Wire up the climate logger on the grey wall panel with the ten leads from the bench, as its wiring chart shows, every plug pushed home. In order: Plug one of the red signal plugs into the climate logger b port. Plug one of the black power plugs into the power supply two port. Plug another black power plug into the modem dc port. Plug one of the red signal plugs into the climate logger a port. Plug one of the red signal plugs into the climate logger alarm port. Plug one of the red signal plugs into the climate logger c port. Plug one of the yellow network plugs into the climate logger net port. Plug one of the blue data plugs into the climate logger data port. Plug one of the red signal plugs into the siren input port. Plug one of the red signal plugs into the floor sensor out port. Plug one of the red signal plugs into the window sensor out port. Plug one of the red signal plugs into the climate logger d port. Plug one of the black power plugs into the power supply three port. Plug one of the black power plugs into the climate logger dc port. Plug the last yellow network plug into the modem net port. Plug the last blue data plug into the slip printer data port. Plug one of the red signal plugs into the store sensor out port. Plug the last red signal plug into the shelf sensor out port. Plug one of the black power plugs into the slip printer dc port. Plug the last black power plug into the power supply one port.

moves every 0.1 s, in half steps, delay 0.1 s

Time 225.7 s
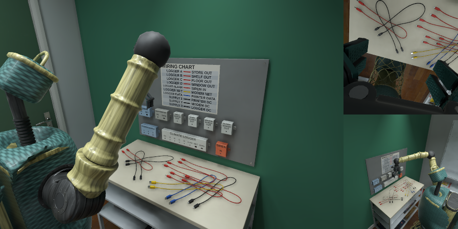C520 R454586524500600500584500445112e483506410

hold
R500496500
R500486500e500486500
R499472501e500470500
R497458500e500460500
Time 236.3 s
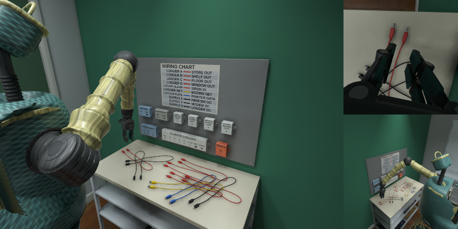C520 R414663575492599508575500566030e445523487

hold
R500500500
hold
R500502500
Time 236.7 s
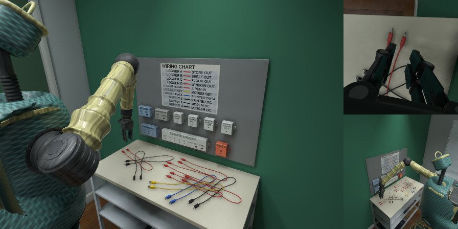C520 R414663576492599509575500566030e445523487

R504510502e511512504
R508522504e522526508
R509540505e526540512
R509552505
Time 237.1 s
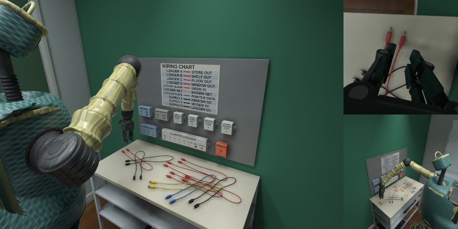C520 R415668576492599509575500566030e449528489

R505546503
R500530500500500500500
R499512498
hold
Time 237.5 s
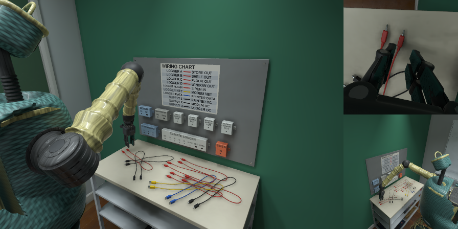C520 R416676577492599509575500566030e450534491

hold
R497510500500500500496
R496524501500500500492
R493536501e503530510
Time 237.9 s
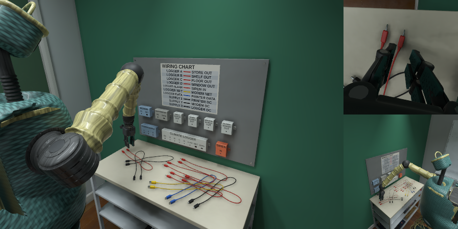C520 R416678577492599509575500566021e449536492

R493542501e513538510
R494542499e509538511
R497536500e501530510
R497526500
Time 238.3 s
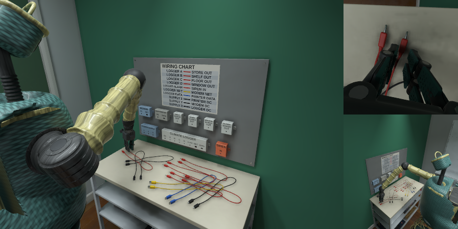C520 R415687577492599509575500566022e451543494

R497516500
hold
R502504499
hold
hold
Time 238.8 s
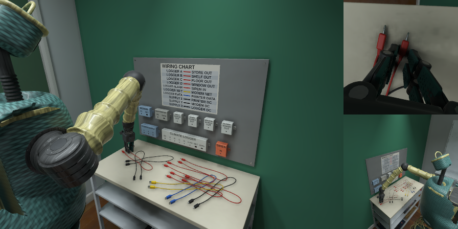C520 R414688577492599509575500566022e450545494

R502504499500500500490
R502504499500500500490
R502504499500500500490
R500502500500500500488
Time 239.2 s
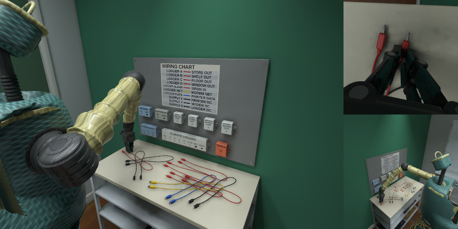C520 R414689577492599509575500566012e450545494

hold
hold
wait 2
R500492500
R499478498
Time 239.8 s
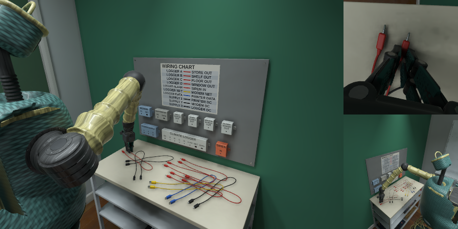C520 R414688577492599509575500566011e450544494

R499450498
R502426496
R514414488500506500500
R529416478500516500500
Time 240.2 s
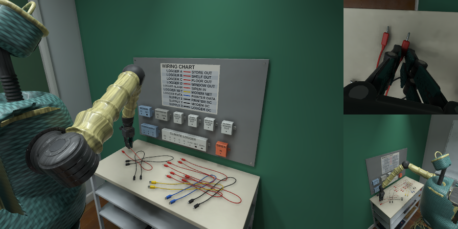C520 R415674576493599510576499565011e451533490

R559438464498532501500
R587464448498544501500
R603480440498552501500e529442460
R612486438497556500500e523446462
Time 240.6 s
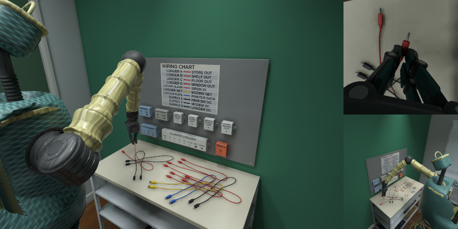C520 R432665566495599512592500539011e456518481

R611488436497558500500e517452465
R611488436499558498500e513454466
R611488433499558498500e511458467
R612488435499558498500e514464470
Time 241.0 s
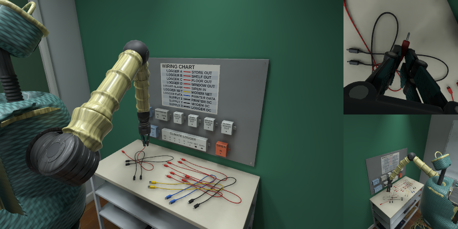C520 R457662552500599512600500496011e460507474

R611488436499558498500
R609488440497556500500
R601492455497548500500
R587498477499538498500
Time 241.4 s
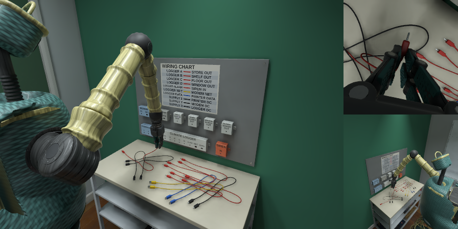C520 R480660539504599511590501456011e465502468

R567508509499524498500
R548514533499512498500
R531514537
R517508527
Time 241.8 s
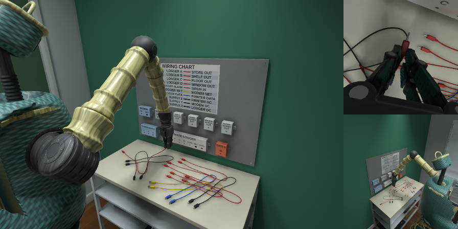C520 R492662544506599509584500446011e469507470

R507502512
hold
R498500501
hold
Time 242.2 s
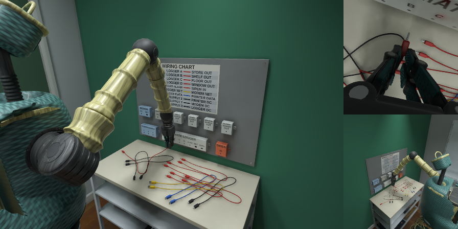C520 R493662545506599510584500446011e470509470

hold
hold
R501496510
R501496523
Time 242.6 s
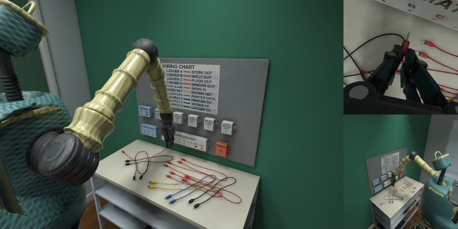C520 R493662546506599510584500446011e470509471

R503496529
R506498529
R509498524
R510500518
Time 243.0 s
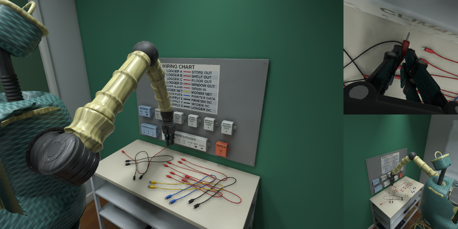C520 R494662552506599509584500446011e470512473

R510498515
R507498512
R506498510
hold
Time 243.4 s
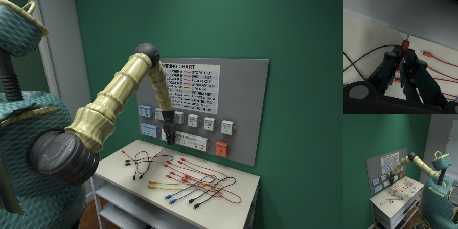C520 R496662554506599509584500446011e471514473

hold
hold
R505496509
R511496517
R513496518
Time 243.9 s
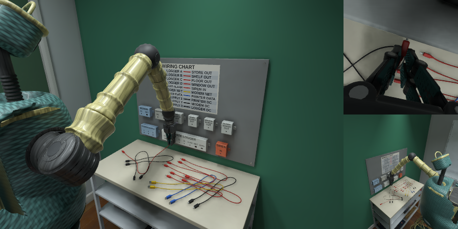C520 R496662555506600508584500446011e472515474

R513498518
R504498507
R500496500
R499496498
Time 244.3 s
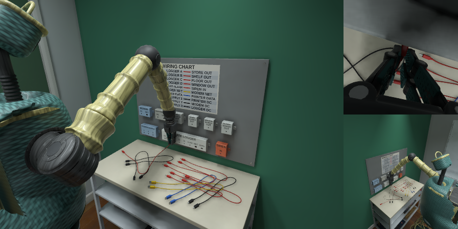C520 R497662556506599509584500446011e472515474

hold
hold
R500496500502500499510
hold
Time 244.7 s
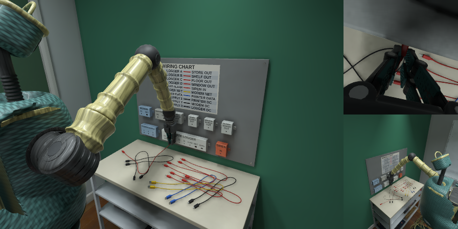C520 R497662556506599509584500446011e471515474

R499498498
hold
hold
hold
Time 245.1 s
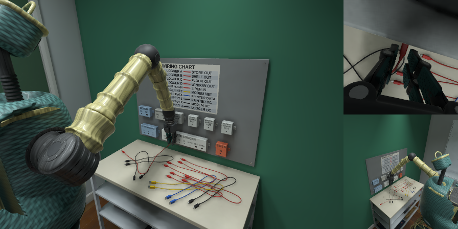C520 R497662556506599510584500446021e471514474

hold
R496492495
R491486486
R479476468
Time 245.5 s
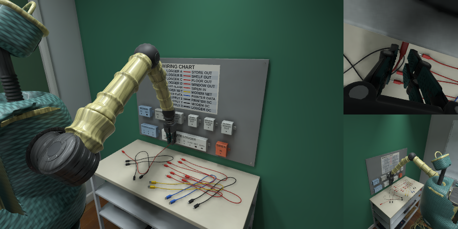C520 R496660555506599510584500446021e470512473

R465470449500498500500
R449470433500492500500
R438478429500484500500e480446464
R432490450498466501500e497464471
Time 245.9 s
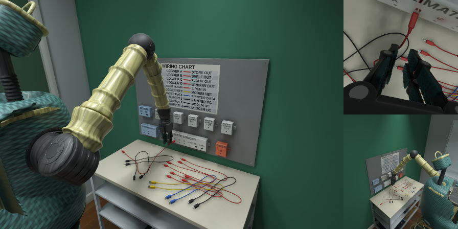C520 R486655542506599511587500451021e466501466

R431502474498446501500e513486481
R431512495498430501500e528504490
R429516505498422501503e537516495
R428514508500422500500e541522499
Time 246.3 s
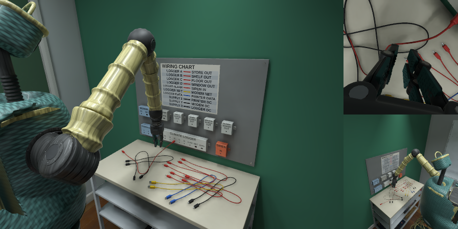C520 R471656539501599512600500498024e470500464

R428516508500422500500e543528501
R428516508501420502500e542534504
R430516509500420503500
R431514508498422501500
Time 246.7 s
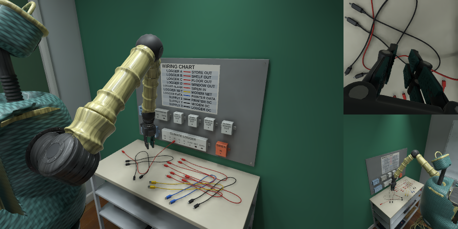C520 R455660541494599510583500555024e478507465

R428516508501422502503
R428514508501420502500
R430514509500420500500
R430516509500422500500
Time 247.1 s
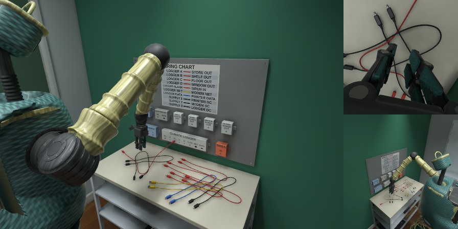C520 R440663542490599504537500593027e483517468

R430518506501424502500
R435524507500430503500e513560525
R447534508498440501500e506562529
R465552508500460500500e496560532
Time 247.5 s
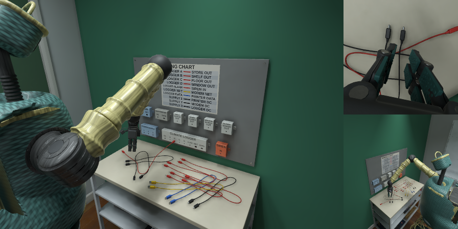C520 R426669544488599498485500599027e485529475

R480564507501480502500
R491554505
R498536501
R500518500
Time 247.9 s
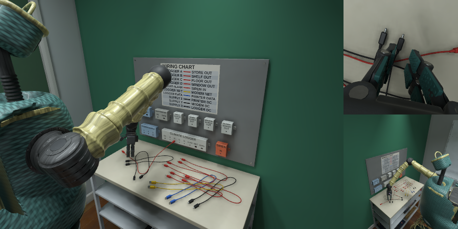C520 R424680545488599497476500597027e483538479

hold
hold
hold
R492504494502502499497
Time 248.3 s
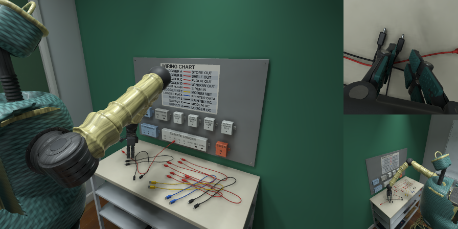C520 R423681545488599497477500597027e483539480

R483510486500504497495
R480522485500504497500
R487530490500504500500
R502530496
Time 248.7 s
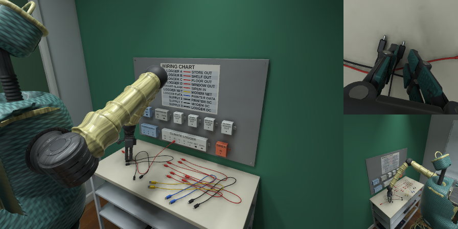C520 R420685543489599498479500598022e479539482

R514522501
R524512504
R528504505
R522506505
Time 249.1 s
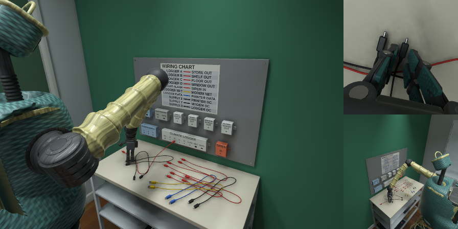C520 R424688543489599498480499598022e481541482

R508508501
R497508500
R493510498499500498500
R493510498
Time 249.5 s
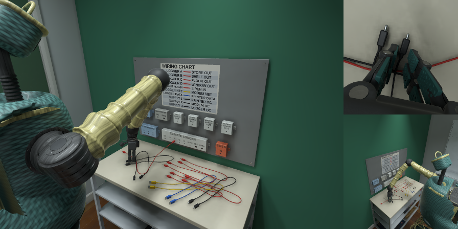C520 R425688544489599499480499598022e481541482

hold
hold
R495506497497500503478
R495504497
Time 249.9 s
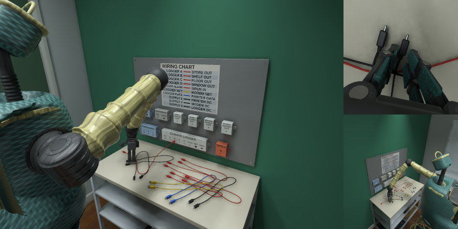C520 R425688544490599499480499598020e480540482

R496504498
R499504498498500501500
hold
hold
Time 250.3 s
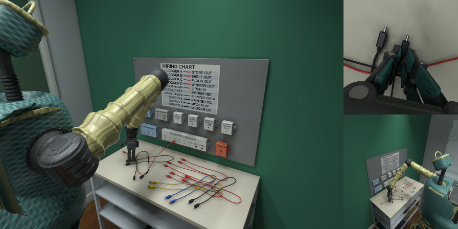C520 R425688544490599498480499598012e480541482

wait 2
R497494497
R497480497
R500454500e514474483
R501430502500502500500e515458474
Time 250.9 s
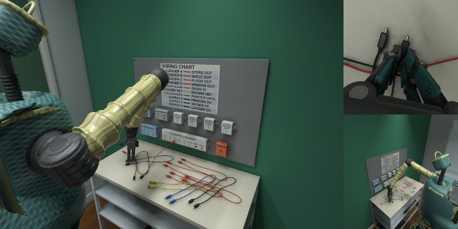C520 R424685543489599498480500598012e482538480

R501420504500512500500e508448472
R503426510500526500500
R507448518498546501500
R511472525498564501500
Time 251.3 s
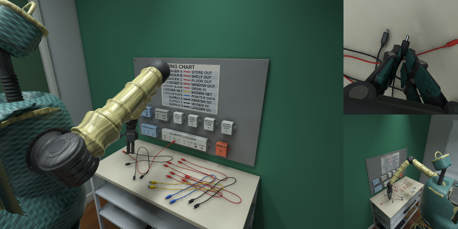C520 R425669545489599500494499600012e481526475

R512484529499572498500
R513488531499576498500
R513488531500578500500
R513488531502576499500e442468509
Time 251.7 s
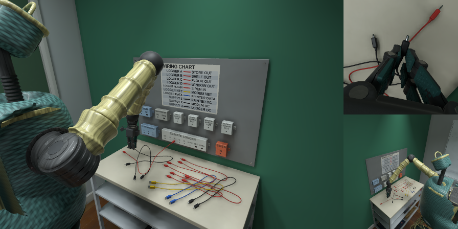C520 R428666551490599505548500588012e470519477

R514488530500576497500
R513488531499576498500
R512488529500576500500
R513488528502576499500
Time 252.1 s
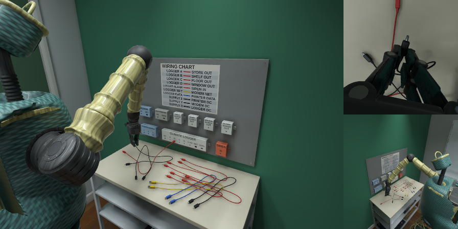C520 R431663558495599509588500547012e457514479

R514488530502576499500
R513488531499578498500e437494511
R512488529499578498500e466504510
R514490530500574500500e494510508
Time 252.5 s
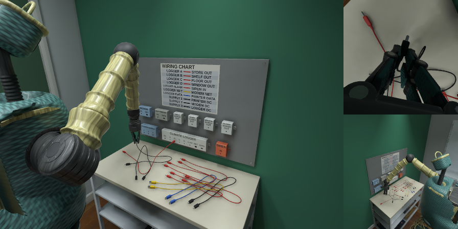C520 R433660565501599510600500490012e445512481

R518494534500564500500e511520509
R523500540500550500500e519530513
R528508547500530500500e520538517
R531512550502514499500e518542519
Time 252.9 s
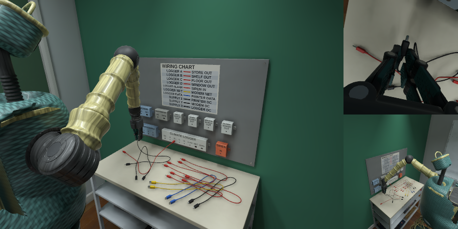C520 R438659573505600509586500449012e448518484

R525512539e513536515
R518510524e511524509
R507502512e504510505
Re498502501
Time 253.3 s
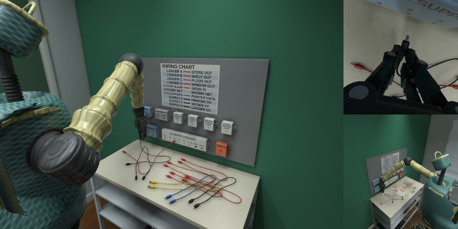C520 R443662580506599508584500446012e451524486

R500498500
hold
R501500502
R499500511
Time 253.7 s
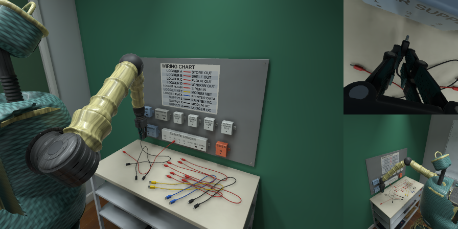C520 R443662580506599509584500446012e450524486

R497498521502500499500
R499498527
R503498526502500499500e511518507
R508498522e521520503
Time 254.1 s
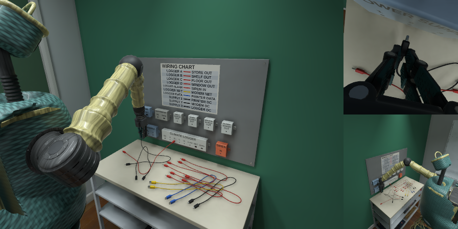C520 R443662585507599509584499446012e451528488

R513500518e520518502
R510500515e514514501
R509498514
hold
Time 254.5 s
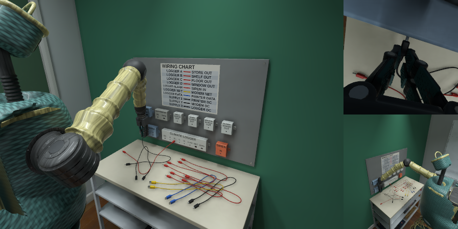C520 R445662588506599509584499446012e454531489

R505500509504500499500
hold
hold
R509498514
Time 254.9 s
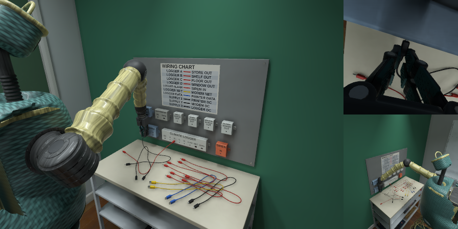C520 R445662589506599510584500446012e454531489

R514498520
R514498520
hold
R506500508
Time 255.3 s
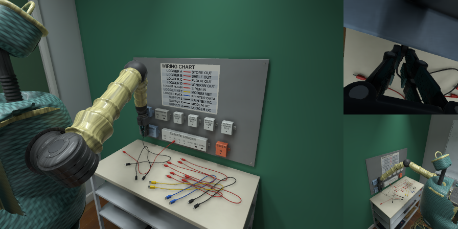C520 R445661590506599509584500446012e454533489

R501500502
R500500500
hold
hold
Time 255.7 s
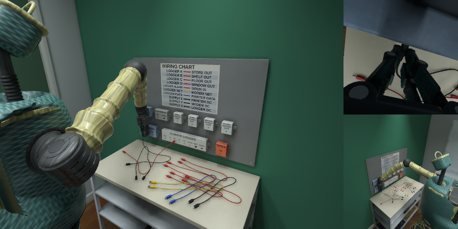C520 R445662590507599510584500446012e454531489

R501498502500500500510
hold
hold
hold
hold
